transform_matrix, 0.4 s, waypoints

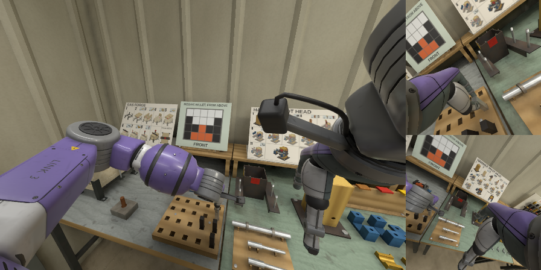R 409 -17 1102, 0 0 -100, 100 0 0, 96, tips 15 -12 123, 21 106 124, 4 106 125, -13 107 122. L 556 188 851, 4 1 -100, -96 -29 -4, 2, tips 15 -34 124, 16 -58 125, 6 -44 71, -10 -41 63. Base. Camera 187 46 1284, 82 46 -34, 49 -87 0
right matrix: 0.001 1.000 0.000 0.409 1.000 -0.001 0.000 -0.017 0.000 0.000 -1.000 1.102; gripper: 0.096; thumb: 0.015 -0.012 0.123; index: 0.021 0.106 0.124; middle: 0.004 0.106 0.125; ring: -0.013 0.107 0.122
left matrix: 0.292 -0.956 0.037 0.556 -0.956 -0.292 0.015 0.188 -0.003 -0.040 -0.999 0.851; gripper: 0.002; thumb: 0.015 -0.034 0.124; index: 0.016 -0.058 0.125; middle: 0.006 -0.044 0.071; ring: -0.010 -0.041 0.063
base: 0.000 0.000 0.000

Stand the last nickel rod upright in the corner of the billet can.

right matrix: 0.001 1.000 0.000 0.408 1.000 -0.001 0.000 -0.017 0.000 0.000 -1.000 1.103
left matrix: 0.292 -0.956 0.037 0.575 -0.956 -0.291 0.014 0.208 -0.002 -0.040 -0.999 0.919; gripper: 0.000; thumb: 0.018 -0.063 0.112; index: 0.021 -0.031 0.112; middle: 0.006 -0.044 0.067; ring: -0.010 -0.041 0.059
